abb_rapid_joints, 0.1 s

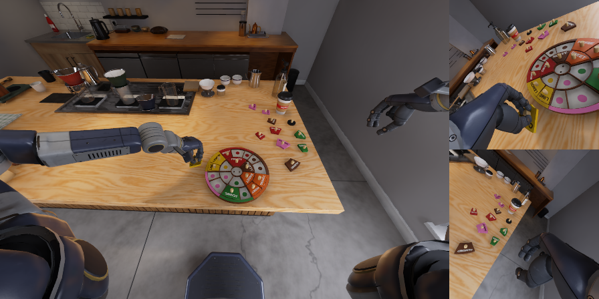R joints 70 76 -40 85 66 -99 -2, 484 -463 1221, 0 0 -100, 100 0 0, 20, tips 15 29 124, 24 64 125, 6 64 125, -10 40 66, -21 39 60. L joints 51 98 -108 108 71 -37 33, 483 135 1028, 0 1 -100, -82 57 1, 6, tips 15 -36 125, 24 -56 126, 6 -57 126, -9 -40 65, -21 -39 59. Torso joints 673. Base. Camera 111 2 1530, 65 2 -76, 3 -100 0
T_ROB_R: MoveAbsJ [70.2,76.3,-39.9,84.9,65.9,-99.2,-2.0], vmax, fine, tool0;
T_ROB_R: g_MoveTo 20.2;
T_ROB_R: Set_thumb [15.0,29.1,124.0];
T_ROB_R: Set_index [23.6,64.3,125.3];
T_ROB_R: Set_middle [5.9,64.3,125.0];
T_ROB_R: Set_ring [-10.0,40.2,66.3];
T_ROB_R: Set_little [-21.5,39.3,59.7];
T_ROB_L: MoveAbsJ [51.4,97.6,-108.5,107.9,71.5,-36.8,32.6], vmax, fine, tool0;
T_ROB_L: g_MoveTo 5.6;
T_ROB_L: Set_thumb [15.2,-36.0,124.5];
T_ROB_L: Set_index [24.4,-55.9,125.6];
T_ROB_L: Set_middle [6.0,-57.3,125.5];
T_ROB_L: Set_ring [-9.5,-40.2,64.8];
T_ROB_L: Set_little [-21.1,-38.7,58.5];
Set_torso [672.7];
Set_base [0.0,0.0,0.0];

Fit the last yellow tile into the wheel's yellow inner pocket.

T_ROB_R: MoveAbsJ [70.3,76.2,-39.9,85.0,65.9,-99.1,-2.1], vmax, fine, tool0;
T_ROB_R: g_MoveTo 20.1;
T_ROB_R: Set_thumb [15.1,29.0,124.0];
T_ROB_R: Set_index [23.6,64.2,125.0];
T_ROB_R: Set_middle [5.9,64.4,125.0];
T_ROB_R: Set_ring [-10.1,40.9,66.0];
T_ROB_R: Set_little [-21.3,39.3,59.8];
T_ROB_L: MoveAbsJ [41.8,96.2,-108.1,103.4,75.3,-36.3,27.2], vmax, fine, tool0;
T_ROB_L: g_MoveTo 2.5;
T_ROB_L: Set_thumb [14.7,-38.4,124.7];
T_ROB_L: Set_index [24.0,-54.7,125.2];
T_ROB_L: Set_middle [6.0,-56.4,125.1];
T_ROB_L: Set_ring [-9.5,-40.3,64.7];
T_ROB_L: Set_little [-21.0,-38.7,58.4];
Set_base [-0.1,-0.1,0.0];
